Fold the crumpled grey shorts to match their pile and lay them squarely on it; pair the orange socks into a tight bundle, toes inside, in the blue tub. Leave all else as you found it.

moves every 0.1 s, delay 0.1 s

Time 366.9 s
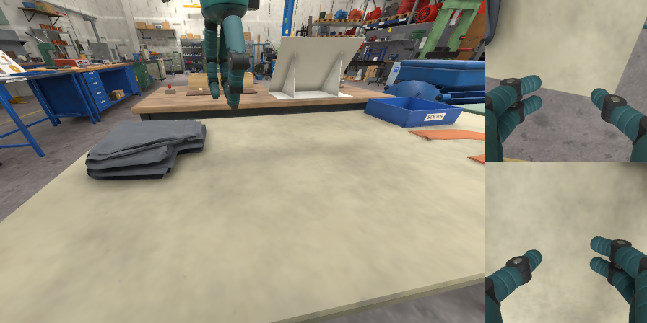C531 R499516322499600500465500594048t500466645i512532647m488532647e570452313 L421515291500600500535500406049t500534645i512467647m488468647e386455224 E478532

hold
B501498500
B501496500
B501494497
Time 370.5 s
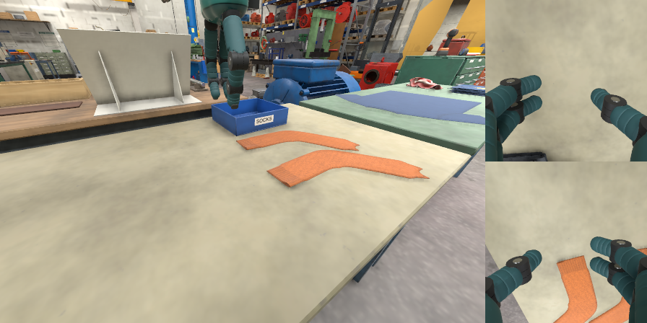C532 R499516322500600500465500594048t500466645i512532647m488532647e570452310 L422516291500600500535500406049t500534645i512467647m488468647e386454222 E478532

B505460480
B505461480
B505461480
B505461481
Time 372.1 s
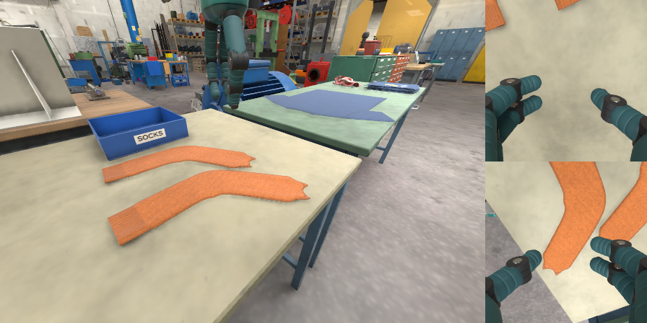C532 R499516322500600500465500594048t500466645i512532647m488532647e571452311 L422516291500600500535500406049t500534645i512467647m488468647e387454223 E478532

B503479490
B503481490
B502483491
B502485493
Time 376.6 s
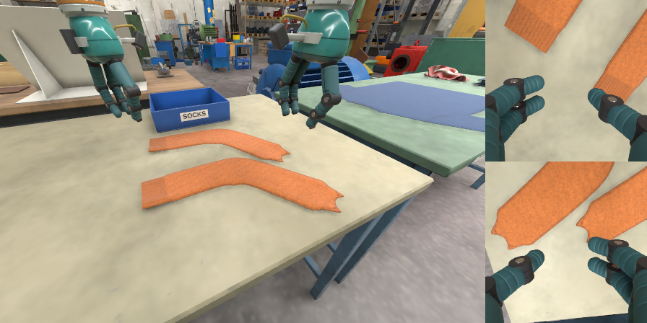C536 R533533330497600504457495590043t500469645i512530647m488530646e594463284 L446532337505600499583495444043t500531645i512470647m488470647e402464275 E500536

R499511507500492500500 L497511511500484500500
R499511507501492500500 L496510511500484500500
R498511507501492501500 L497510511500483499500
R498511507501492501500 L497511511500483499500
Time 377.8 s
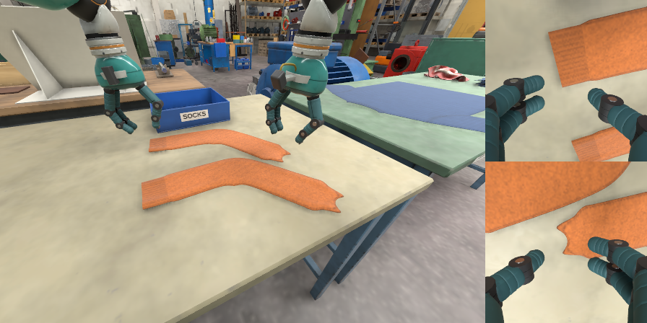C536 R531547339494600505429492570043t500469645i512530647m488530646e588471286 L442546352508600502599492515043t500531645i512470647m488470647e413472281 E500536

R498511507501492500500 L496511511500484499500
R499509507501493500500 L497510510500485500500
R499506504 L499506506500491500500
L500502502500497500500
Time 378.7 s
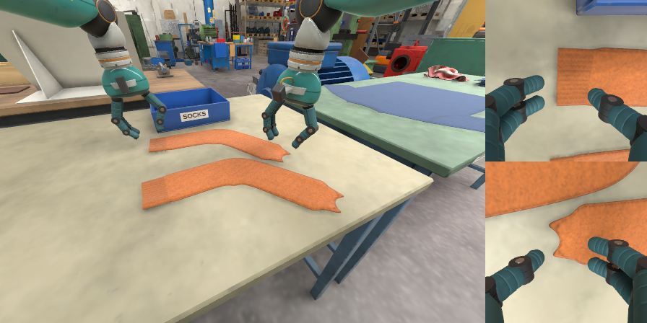C536 R530552342493600505421492561043t500469645i512530647m488530646e584475287 L440551356508600503592491538043t500531645i512470647m488470647e419477283 E500536

R499519500 L499518499
R498517500 L499517499
R499512500 L500512499
R500507500 L500507500
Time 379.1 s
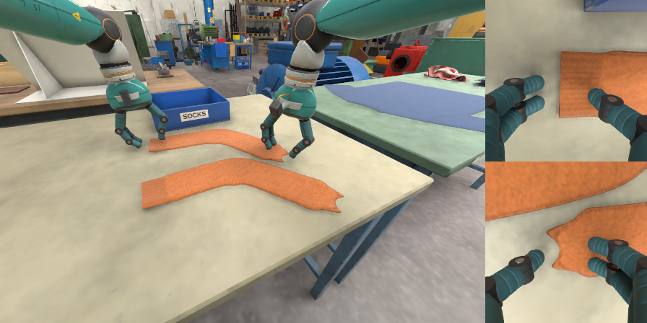C536 R530560342493600505421492561043t500469645i512530647m488530646e583479286 L440558355508600503592491538043t500531645i512470647m488470647e420480283 E500536

R500504500 L500504500
R500504500 L500504500
hold
hold
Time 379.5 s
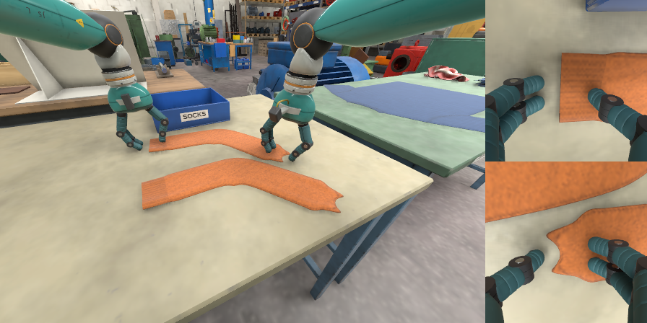C536 R530561342493600505421492561043t500469645i512530647m488530646e582481286 L440559356508600503592491538043t500531645i512470647m488470647e421482283 E500536

hold
R499501501t500502500i500498500m500499500 L501503500t500498500i500502500m500502500
R498501502500500501500t500508498i500493498m500494499 L502503501500500499500t500492499i500506499m500506499
R498501502t500518495i500486496m500487497 L503503501t500483495i500514497m500513497
R498501502501500501500t500521494i500484496m500484496 L504503501t500480493i500517496m500517496
R498500502t500524491i500480494m500480494 L504502501t500476490i500521494m500521494
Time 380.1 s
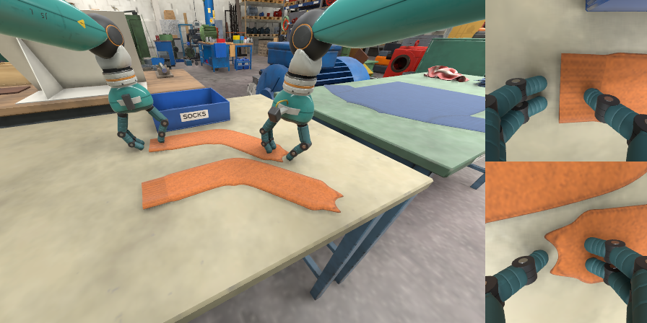C536 R529562342493600505421491561030t500477644i512524645m488525645e581481287 L440560356508600503592491538031t500524644i512475645m488475645e422482283 E500536

R499499502t500516494i500485496m500485496 L503500501501500499500t500484494i500514496m500514496
R498499502t500487506i500508504m500507504 Lt500512507i500492504m500492504
R498500501t500483509i500511506m500510506 L501500500t500517510i500488506m500489506
R498501501i500511505 L502500501500500499500t500515508i500489505
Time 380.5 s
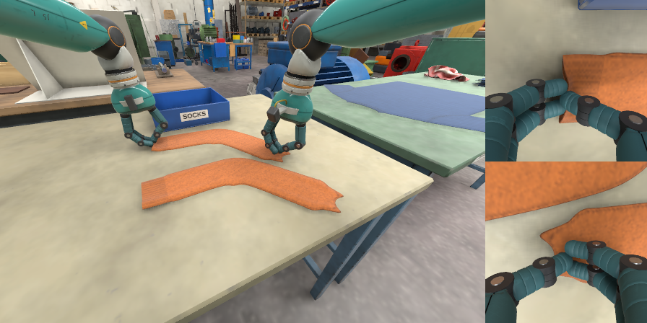C536 R528562343492600506421490561000t500495638i512508642m488509642e581481287 L441560356509600504592490538000t500505638i512492642m488492642e422482283 E500536

R499501501501500501500t500495502i500503501 L503500501t500504502i500497502m500497502
R498501501t500503499i500497499m500497499 Lt500495499i500503500m500502500
R498502502t500510496i500492497m500492497 L502502501t500489496i500507498m500507498
R497502502t500519492i500485495m500485494 L503502501500500499500t500482492i500514495m500513495
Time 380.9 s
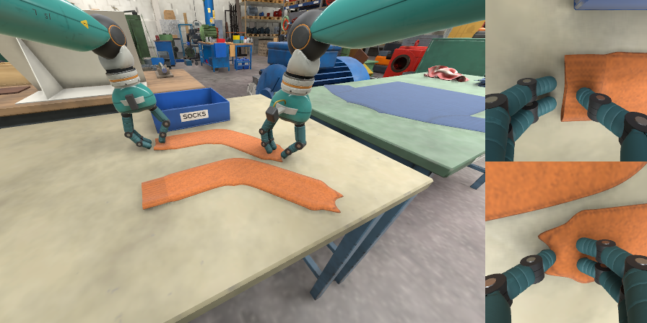C536 R528562344492599507421489561019t500481645i512518646m488518647e581482287 L442560357510599504592489538018t500518645i512483646m488483646e423482283 E500536

R498501502t500525487i500480491m500480491 L503502501t500482491i500514494m500515494
R498499502t500521488i500482492m500482492 L502500501t500480490i500517493m500517493
R498500501t500516492i500485494m500486494 L502500501t500485492i500513494m500514494
R498501501500500501500 L502500500t500487493i500512495
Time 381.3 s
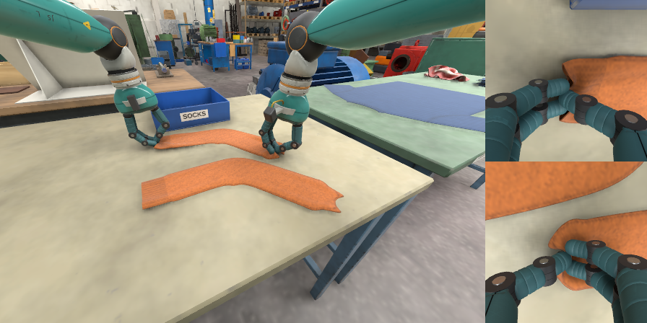C536 R527562344491599507421489561000t500497638i512507643m488506642e579482287 L443560357511599504592489538000t500501638i512496642m488496642e424483283 E500536

R499501501t500515492i500484493m500486494 L502501500t500488493i500513494m500511495
R499500501t500516491i500483492m500485493 L502500501500500499500t500488493i500514494m500511495
R498501501501500500500t500514492m500483492 L503500501t500487493m500512495
Rt500514492i500488494 Lt500486492i500514493
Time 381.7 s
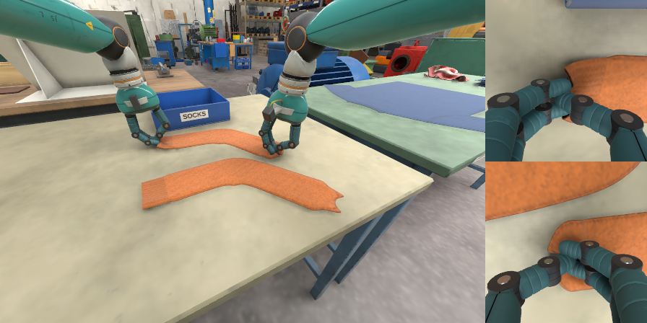C536 R526562345491599507421488561000t500501638i512501642m488506643e579482287 L444560357511599504592488538000t500498638i512497642m488499641e424483284 E500536

Ri500487494m500483492 Li500515493m500512494
Rt500515491m500482491 Lt500485491m500513493
Ri500486493
Rt500516490m500482490 Li500516492m500514493
Ri500486492 Lt500484490
hold
Rt500516490i500485492m500482491 Li500517491m500515492
R500499501
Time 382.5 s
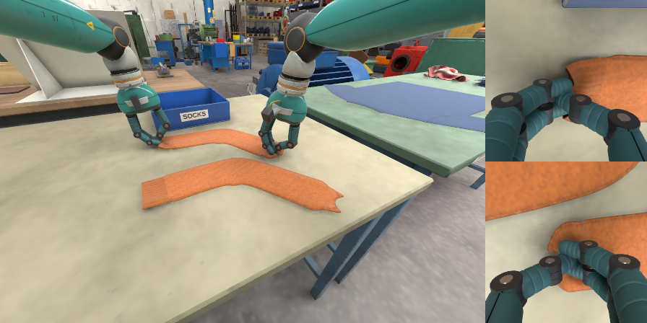C536 R526562345491599508421488561000t500501639i512501643m488504644e579482287 L445560357512599504592488538000t500498640i512498643m488500643e425483284 E500536

R500496501m500482490 L500496500t500483489
R500492500t500517489m500481490 L500492500
R500489500i500485492 L500489501
R500488500 L501490500
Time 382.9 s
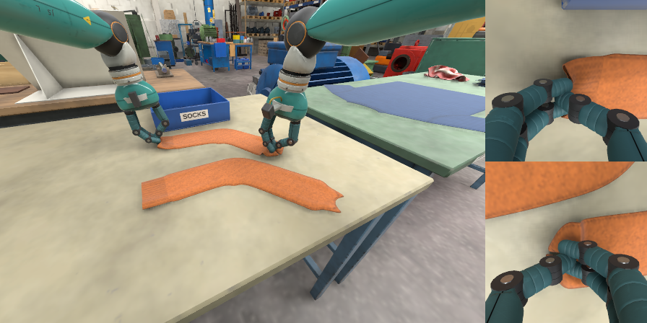C536 R526560345491599508421488561000t500501640i512501643m488504645e579482287 L445558357511599504592488538000t500497640i512498644m488500643e424482284 E500536

R499489500t500517489 L501490500t500483488m500515491
R499490501t500518488i500484491 L500490500i500517490
R499490501i500484491 L501489501
R500490500t500515490e502491502 L501490501
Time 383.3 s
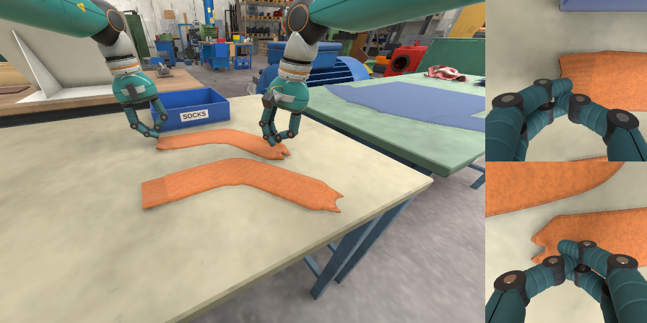C536 R525555345491599508421488561000t500504639i512500643m488495641e580479287 L445554357512599504592488538000t500497640i512498644m488500643e422479284 E500536

R500493500
hold
Rt500516489i500484491 L500499500t500487492i500514493m500512494
Rm500489494 Lt500493496i500509496m500507497
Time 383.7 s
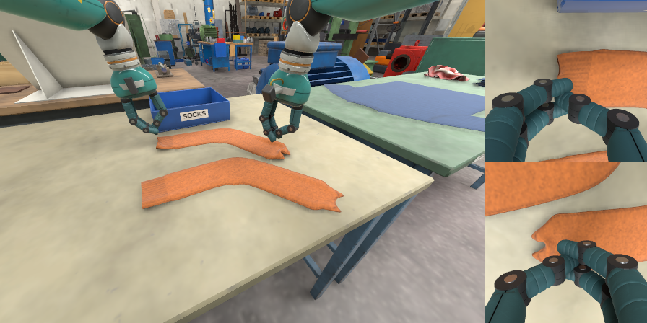C536 R525553345491599508422488561000t500504639i512500643m488495641e580476288 L445551358512599504592488538000t500497640i512498644m488500643e422478284 E500536

Rt500514490i500485492m500491495 Lt500499499i500504499m500502500
Rt500509494i500489495m500495498 Lt500504502i500499501m500498502
Rt500504498i500494498m500499501 Lt500508503i500497502m500495502
Rt500500499i500497499m500503502 L501500500t500509503i500495502m500493502
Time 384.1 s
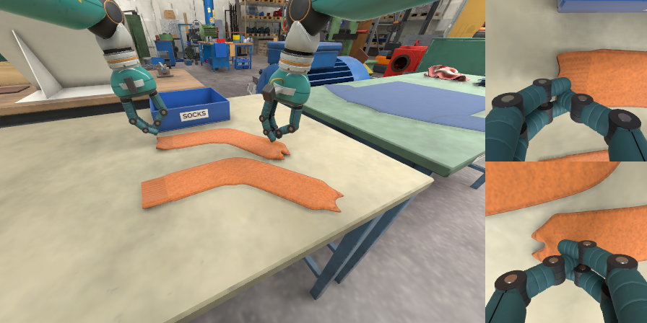C536 R525553346491599508422488561000t500504640i512500644m488495641e580476288 L445551357512599504592488538000t500500641i512496645m488498645e421477284 E500536

R498501501499500499500t500485503i500512502m500517505 L502501501500500501500t500520504i500484503m500482503
R497501502t500468505i500529504m500532506 L503501502499500502500t500528504i500472502m500474503
R497501502499500499500t500463505i500535504m500539507 L503501502499500502500t500533501i500474500m500473501
R497501502499500499500i500528502 L504501501499500502500t500523500i500479499m500478499
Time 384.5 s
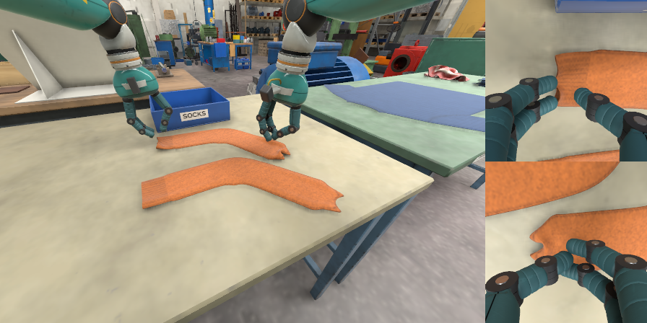C536 R525553346492599507421489561006t500489642i512515647m488508645e578477288 L446551358510599504592489538025t500521645i512478648m488480648e423478284 E500536

R497501502t500480501i500516500m500522501 L504502501499500502500t500512500
R497501502499500499500t500491500i500507499m500510499 L504502501499500502500
R497502502499500498500i500503499 L504501502500500502500i500498500m500498500
R497502502t500499500 L503501502500500502500
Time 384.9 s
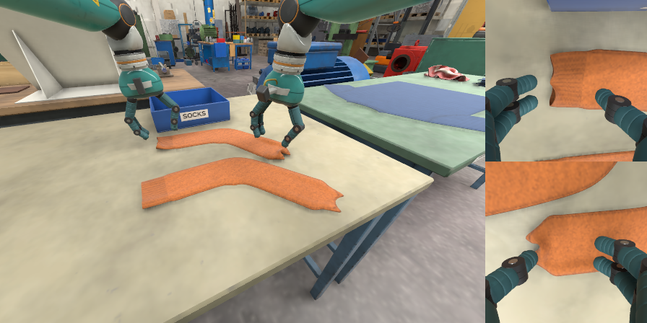C536 R523553347493600505421492561058t500462645i512537648m488537648e575477288 L447552358507600502592493538059t500538645i512463647m488463647e428478285 E500536

R497502502499500499500 L504502502499500502500
R497501502499500499500 L504501502499500502500t500499500i500501499
R497501502499500499500i500499500m500499500 L504501501499500502500
R497501502499500499500 L503501501499500503500
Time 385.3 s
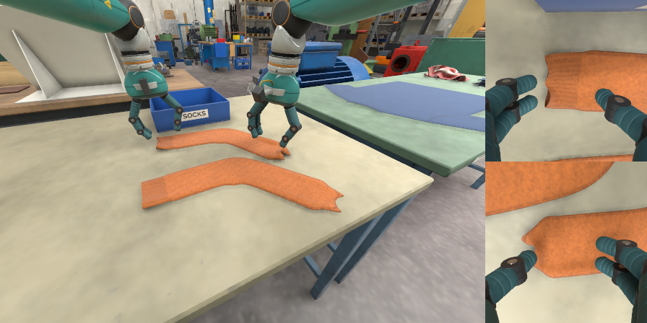C536 R522554348495600504421494561059t500462645i512537647m488538647e571478289 L449552359504600501592495538058t500538645i512463647m488463647e432479286 E500536

R497502501499500499500t500501501 L504502501
R498502502499500499500 L504501502500500502500
R497502502499500498500m500499499 L503502502500500502500
R497502502 L503502503499500502500
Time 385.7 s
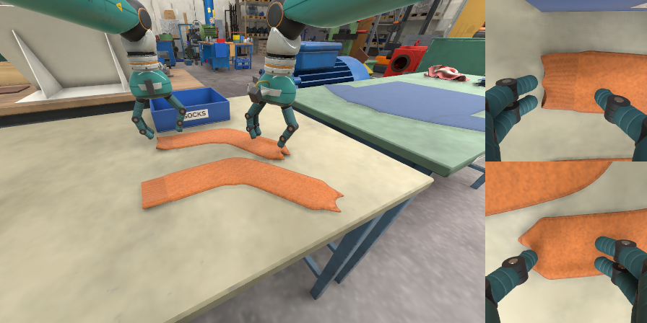C536 R521555348497600502421496561057t500462646i512537647m488537647e567478289 L450553360501600501592499538057t500538645i512464646m488463647e438480287 E500536

R497501502499500499500 L503502502499500502500e538507499
R498503501 L504501499499500502500e531505498
R499506501
R500507500
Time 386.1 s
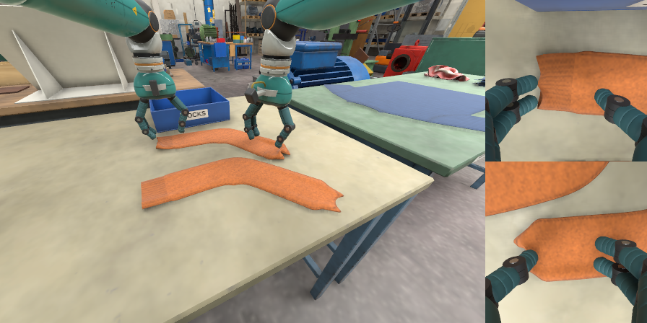C536 R520556349498600501421498561056t500463646i512537647m488536646e563479289 L451554360499600499592501538057t500538645i512464646m488463647e450482287 E500536

R500504500
hold
L501500500
hold
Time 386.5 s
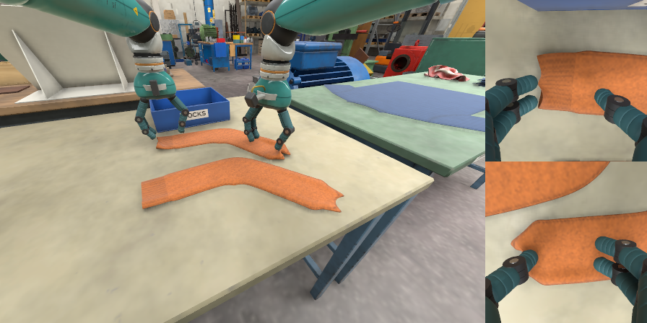C536 R520557349498600501421498561056t500463646i512537647m488536646e562480288 L451554360499600499592502538057t500538645i512464646m488463647e451482287 E500536

L500500500e507501499
R500500499 L500500499e513502498 B501500500
R500500498 Le511502498
B502500500
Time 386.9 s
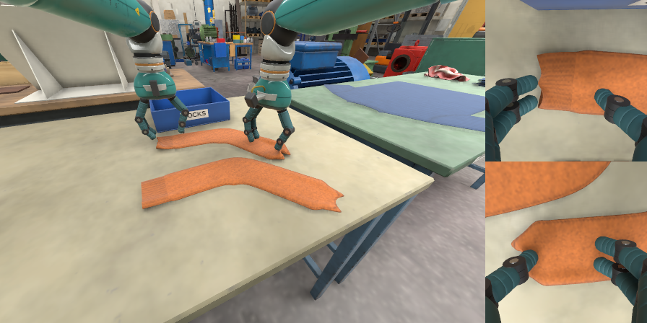C536 R520557349498600501421498561056t500463646i512537647m488536646e563480289 L452554360499600499592502538057t500538645i512464646m488463647e454482287 E500536

L499501499
hold
hold
hold
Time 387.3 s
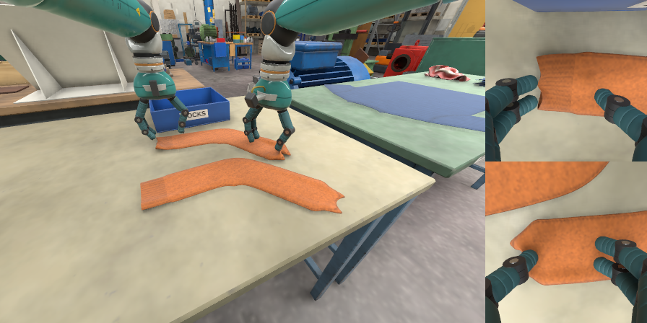C536 R520557348498600501421498561056t500463646i512537647m488536646e563480288 L452554359499600499592502538057t500538645i512464646m488463647e456483286 E500536

hold
L500500501
L500500502501500501500
L500500504501500502500
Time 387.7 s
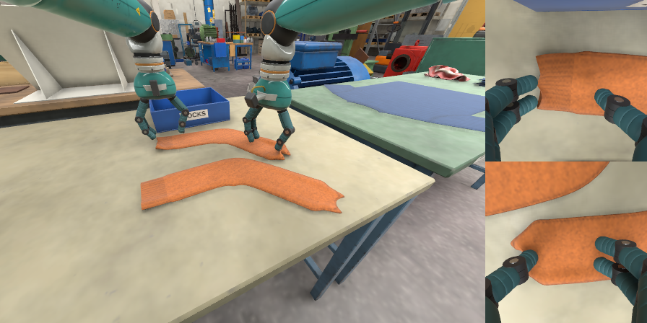C536 R520557348498600501421498561056t500463646i512537647m488536646e563480289 L452553360498600499592502538057t500538645i512464646m488463647e455483286 E500536

L502499504502500503500
L500499504502499503500e482496502
L503499504503500503500e476495502
L501498503504500503500e474494502
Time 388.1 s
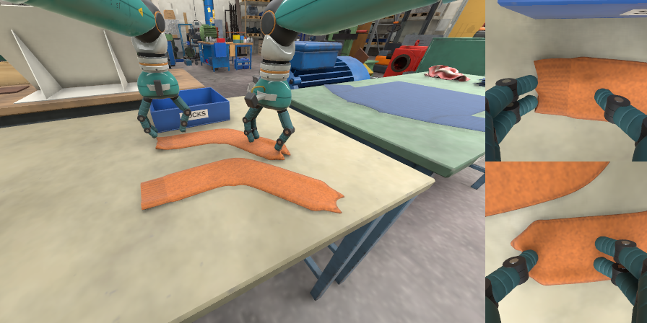C536 R520557348498600501421498561056t500463646i512537647m488536646e563480289 L452553362494600502592505539057t500538645i512464646m488463647e451482287 E500536

L503498501504500503500
L503499499504500503500
L505499497504500502500
L504498496504500501500
